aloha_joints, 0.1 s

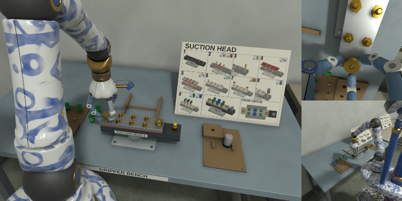R joints 1 10 -7 123 2 47 -163, 411 -47 952, 0 0 -100, -89 45 0, 37, tips 0 -26 147, 23 13 147, -23 13 147. Torso joints 516. Base. Camera -243 -196 1494, 81 -1 -59, 0 -100 1
[0.013, 0.181, -0.131, 2.154, 0.033, 0.813, -2.843, 0.26, 0.000, -0.026, 0.147, 0.023, 0.013, 0.147, -0.023, 0.013, 0.147, 0.516, 0.000, 0.000, 0.000]

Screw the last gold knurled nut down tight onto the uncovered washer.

[0.012, 0.182, -0.131, 2.154, 0.032, 0.812, -2.842, 0.21, 0.000, -0.022, 0.147, 0.019, 0.010, 0.147, -0.019, 0.012, 0.147, 0.516, 0.000, 0.000, 0.000]
